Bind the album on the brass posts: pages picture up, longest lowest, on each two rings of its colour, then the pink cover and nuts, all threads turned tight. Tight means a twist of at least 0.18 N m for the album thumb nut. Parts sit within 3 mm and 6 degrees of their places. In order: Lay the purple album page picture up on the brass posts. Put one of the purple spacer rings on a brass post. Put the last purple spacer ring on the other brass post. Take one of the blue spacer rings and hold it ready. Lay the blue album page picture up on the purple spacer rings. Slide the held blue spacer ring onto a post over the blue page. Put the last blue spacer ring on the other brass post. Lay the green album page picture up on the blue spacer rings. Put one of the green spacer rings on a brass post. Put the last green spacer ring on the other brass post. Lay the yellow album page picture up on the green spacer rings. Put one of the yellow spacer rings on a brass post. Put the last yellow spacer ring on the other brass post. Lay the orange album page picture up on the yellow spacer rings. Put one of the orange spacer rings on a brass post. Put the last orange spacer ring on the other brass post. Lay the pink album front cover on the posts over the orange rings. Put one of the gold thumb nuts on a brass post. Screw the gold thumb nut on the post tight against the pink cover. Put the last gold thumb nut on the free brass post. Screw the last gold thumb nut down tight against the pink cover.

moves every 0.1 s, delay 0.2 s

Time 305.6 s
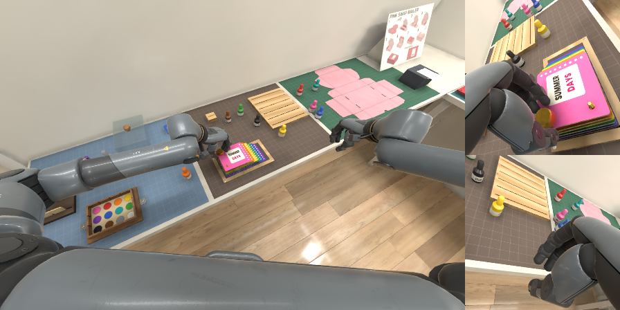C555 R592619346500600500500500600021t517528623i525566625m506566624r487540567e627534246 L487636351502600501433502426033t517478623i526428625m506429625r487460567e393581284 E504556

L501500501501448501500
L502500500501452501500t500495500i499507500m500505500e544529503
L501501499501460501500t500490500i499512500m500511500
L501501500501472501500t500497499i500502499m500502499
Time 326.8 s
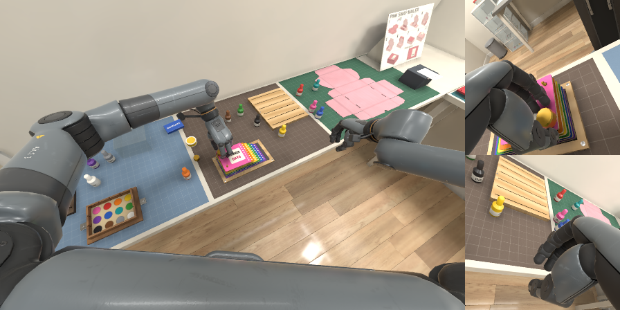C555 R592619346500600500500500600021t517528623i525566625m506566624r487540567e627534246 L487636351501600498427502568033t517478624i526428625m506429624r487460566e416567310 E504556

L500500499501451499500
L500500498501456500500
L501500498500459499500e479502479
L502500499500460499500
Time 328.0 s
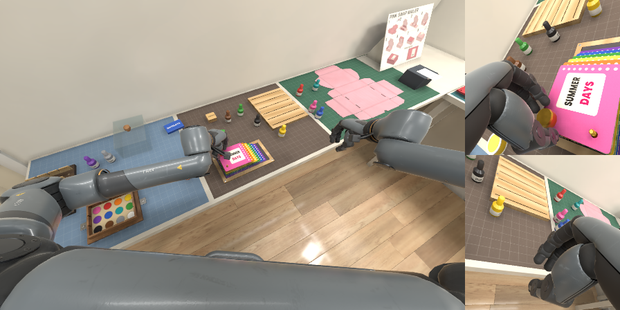C555 R592619346500600500500500600021t517528623i525566625m506566624r487540567e627534246 L487636351501600502479503402032t517477624i526429625m506429624r487460566e398588283 E504556

Lt501491498i500503499m500503499r500499498
Lt503484495i500506498m500505497r500500497
Lt503482495i499508498m500508497r500500497
L499501501500509500500t502483495i499509497m500508497r500500497
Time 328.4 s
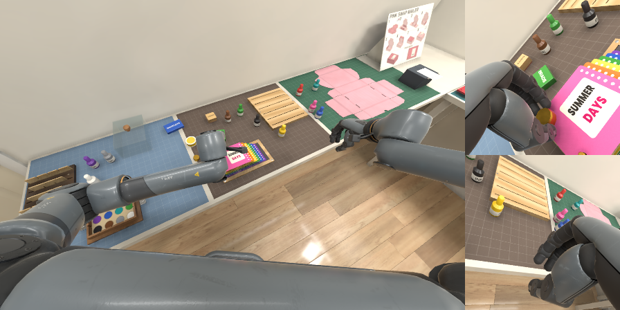C555 R592619346500600500500500600021t517528623i525566625m506566624r487540567e627534246 L487637351500600504509503401021t516471623i525434625m506434624r487460565e407596284 E504556

L499501501500522500500r500500497
L499501500500535500500r500500497e471475498
L499501500500546500500r500500497
L499501500500552500500
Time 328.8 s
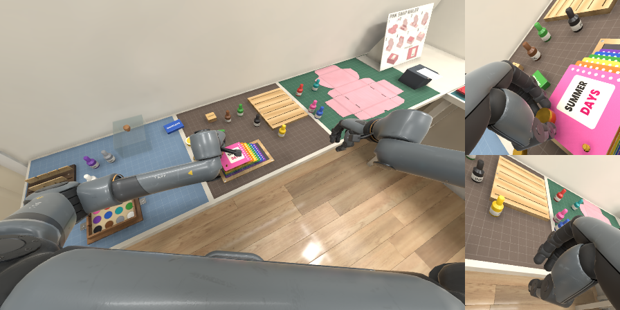C555 R592619346500600500500500600021t517528623i525566625m506566624r487540567e626534246 L487637351500600503488503401018t517469623i525434624m506434624r487460561e404594283 E504556

L500502500499554500500r500499498
L500501501499550499500
L499501501500544498500
L499501501500540499500r500499499
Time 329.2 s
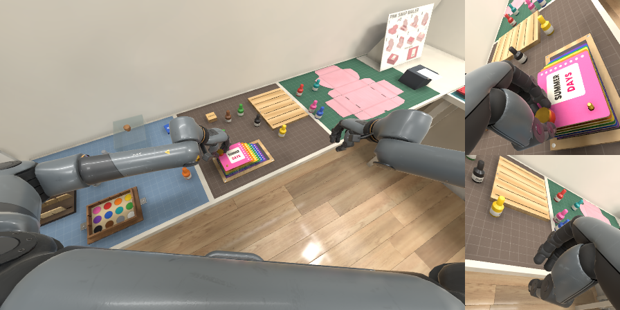C555 R592619346500600500500500600021t517528623i525566625m506566624r487540567e627534246 L487637351501600502424502436018t517469623i525435624m506435624r487459558e393577287 E504556

L499501501500539500500
L500500501499540500500
L501500501499542499500
L501500501499547499500
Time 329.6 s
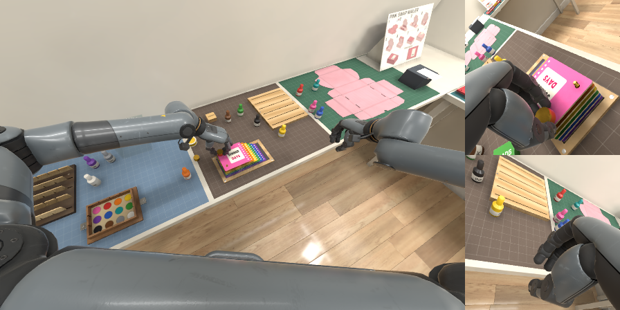C555 R592619346500600500500500600021t517528623i525566625m506566624r487540567e627534246 L486637352502600501401502489018t517469623i525434624m506435624r487458557e394563296 E504556

L502500500499552499500
L502500500499554499500
L503499501500555499500t496484494m500508497r500499499e550501526
L504499502500554499500t496484495
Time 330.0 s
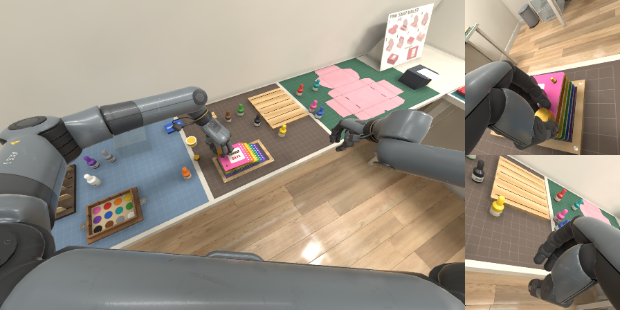C555 R592619346500600500500500600021t517528623i525566625m506566624r487540567e627534246 L487637351502600498417503555017t522469623i525436624m506435624r487458557e407566305 E504556

L505499502500552499500
L506499502500544500500
L507499502500534500500t493492497i500501500m500507498e531495508
R502501500 L506498502500519500500t494501500i500497501m500503499r500501503
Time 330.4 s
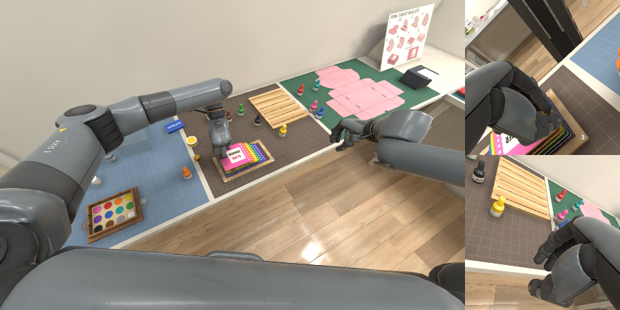C555 R592619346500600500500500600021t517528623i525566625m506566624r487540567e627534246 L487637351501600497477504597006t527460621i525441622m506435624r486457556e427567314 E504556

L505498501t493512502i501491502m500497501r500503506
L505499500t493518503i501489502m500494501r500501506
R500501501 L504499500t492517502m500494501r500502507
Lt491511500r500501505
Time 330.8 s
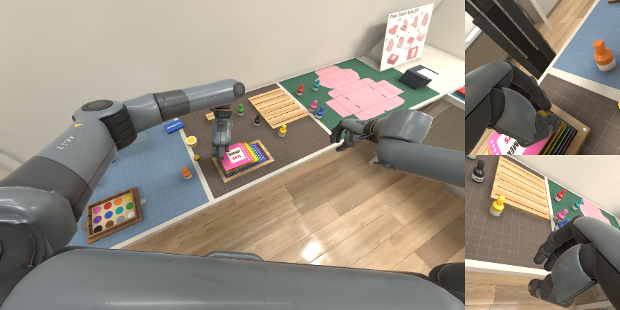C555 R592619345500600500500500600021t517528623i525566625m506566624r487540567e627534246 L487636351500600496500504600017t525467622i525434624m506432624r487459561e434565316 E504556

Lt495503500m500499500
R495499500500499501500t500502500i500496500m500497500 L498500500500496500500t498499500
R485500501500498503500t500503500i500495500m500496500 L498500500500483500500t501498500
R473502502500498506500i499495500m500495500 L499500500500469499500
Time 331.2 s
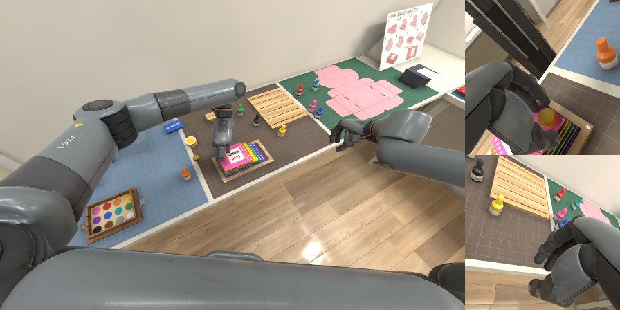C555 R592620346500600499500501600021t517528623i525566625m506566624r487540567e626534246 L487636351500600497499503600035t516480623i526429625m506428625r487460566e434565316 E504556

R460504503500496509500t500503501i499495500m500495500 L499500500500456499500e461502489
R450505503501495512500t500503501i499495500m500495500 L498500499500448500500
R445505503501495513500t500504500i499494500m500495500 L498499499500444500500
R444506503501494514500t500506500i499494500m500495500 L500499499500443500500e448495473
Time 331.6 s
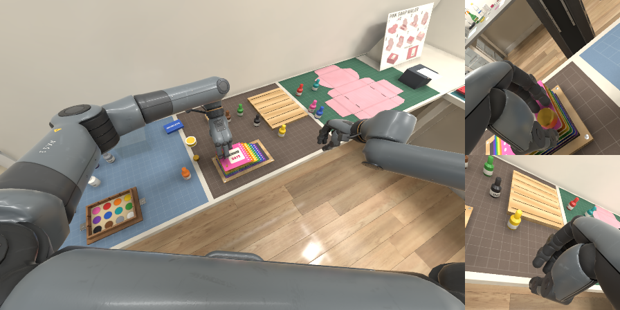C555 R578621347489599499495500600011t517532624i525559625m506560624r487540567e627538249 L487636351501600497450503587034t517478623i526429625m506428625r487460566e424566314 E504556

R445506503501494514500t500506500i500495500m500495500 L501500499501443500500
R448506503500495513500t500505500m500495500 L501501499501446499500
R454505503500495512500t500505500 L500500498501453499500
R459505503501496511500t501507498i500496499m500497499r500500499e492523516 L500499498500458499500
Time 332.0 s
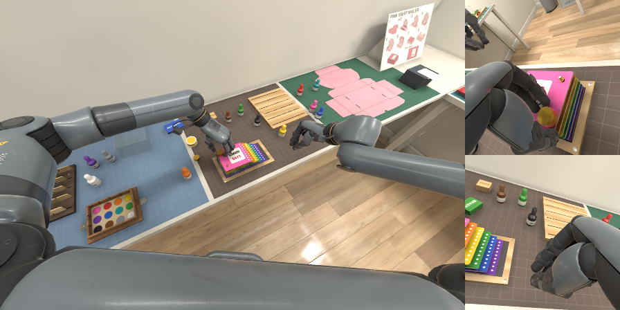C555 R554624348469595498487497599000t517538624i524553625m506553625r487540567e626548257 L487636352502600499402502521034t517478623i526429625m506428625r487460566e403564303 E504556

R462505503501496510500t502518493i499490496m500492496r500500497 L501500498500461499500e483511478
R462505503501496509500t502519492m500492495 L502500498501461499500
R461504502500496509500t502513495i499492496m500494497r500500497 L502500498501461500500
R459505503500496510500t501506498i500496498m500498499r500500497 L502500499501458500500
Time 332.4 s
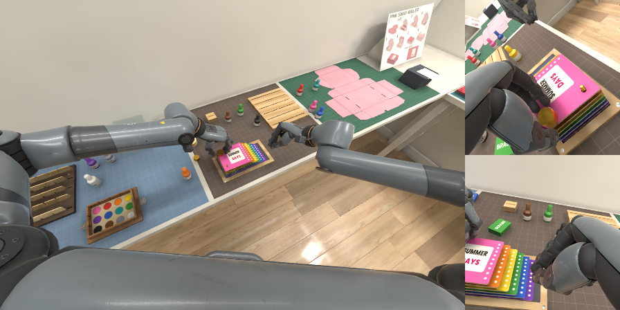C555 R535626349455589496481494598000t516543623i524551625m506549624r487540565e622559264 L486636351502600500408502460034t517478623i526429625m506428625r487460566e393564294 E504556

R454507504501496512500t501501499i500498499m500501500r500500497 L502500500501451500500
R459511503501496510500t500501499i500498499m500501500r500500497 L502500500502445500500
R474516502501498506500r500501498 L501499501502443501500
R489518501500499503500t500502499 L501499500501447501500
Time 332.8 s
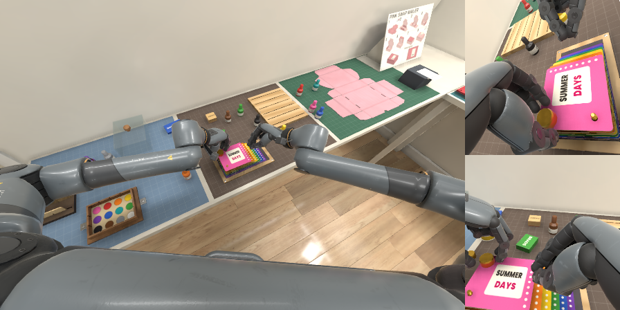C555 R516628351442581494476491597000t517542623i524552625m506550624r487540561e616571270 L487636351502600502453502412034t517478623i526429625m506428625r487460566e394579286 E504556

R498513501m500499500r500501501 L502499500501456501500e539528506
R501509501r500500501 L501500499501469501500
R500508500 L500500500500485502500
R500507500 L499500500500496501500
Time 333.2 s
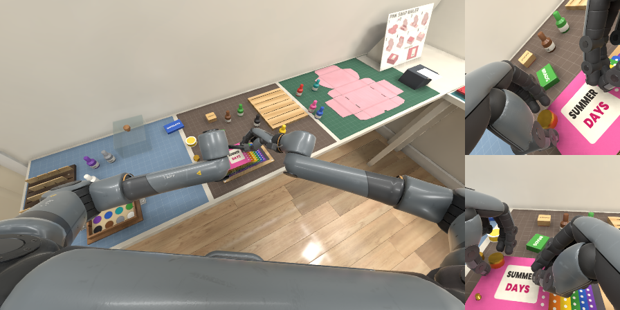C555 R511634351439579493475490596000t516541623i524552625m506550624r487542560e611579272 L487636351500600503521503402034t517478623i526429625m506428625r487460566e408596285 E504556

R500506501
R501505501 L500500499
R501504500
hold
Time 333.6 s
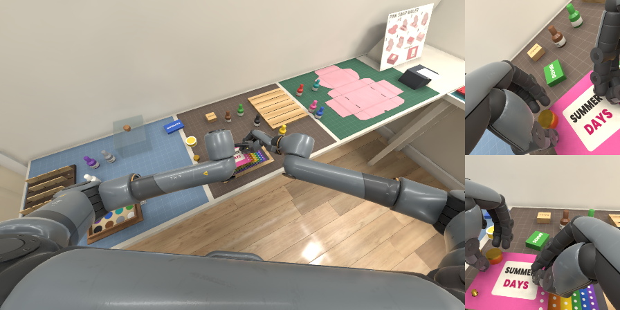C555 R511637352439579493475489596000t516541623i524552625m506550623r487541561e610580272 L487636351500600504529504404034t517478623i526429625m506428625r487460566e413598286 E504556

R501504500r500500501
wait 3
L501500501
L501500502
hold
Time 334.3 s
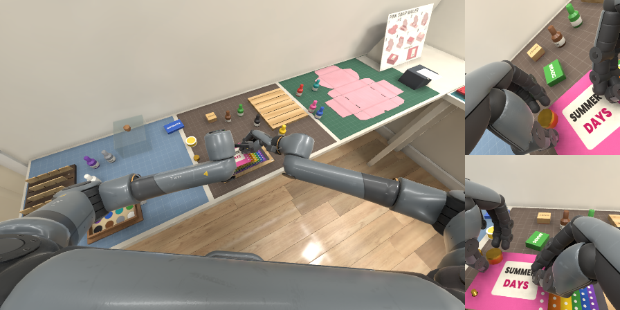C555 R511637352439579493475489596000t516541623i524552625m506549623r487541561e610581272 L487636351499600504529504404034t517478623i526429625m506428625r487460566e413598286 E504556

hold
hold
Ri500497499 L501500500e504505496
Le511517486
